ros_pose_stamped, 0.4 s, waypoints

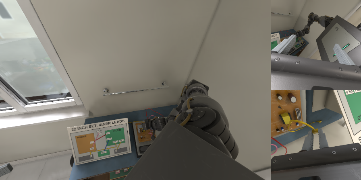R 362 -376 169, 68 18 -71, 21 88 43, 16. L 309 128 604, -26 -96 -7, -90 21 38, 110. Base. Head -46 38. Camera 110 -62 855, 55 -57 -61, -72 -70 0
right_pose: {position: {x: 0.3615, y: -0.3759, z: 0.1687}, orientation: {x: 0.183, y: 0.906, z: 0.170, w: 0.341}}
right_gripper: {position: 0.0160}
left_pose: {position: {x: 0.3093, y: 0.1284, z: 0.6041}, orientation: {x: 0.550, y: -0.482, z: 0.300, w: 0.612}}
left_gripper: {position: 0.1100}
base: {forward: 0.0000, left: 0.0000, turn_left: 0.000}
head: {pan: -0.798, tilt: 0.661}

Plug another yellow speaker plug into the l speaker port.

right_pose: {position: {x: 0.3160, y: -0.3782, z: 0.1672}, orientation: {x: 0.538, y: 0.755, z: 0.227, w: 0.300}}
right_gripper: {position: 0.0000}
left_pose: {position: {x: 0.3093, y: 0.1283, z: 0.6044}, orientation: {x: 0.550, y: -0.482, z: 0.301, w: 0.612}}
base: {forward: -0.0001, left: -0.0001, turn_left: 0.000}
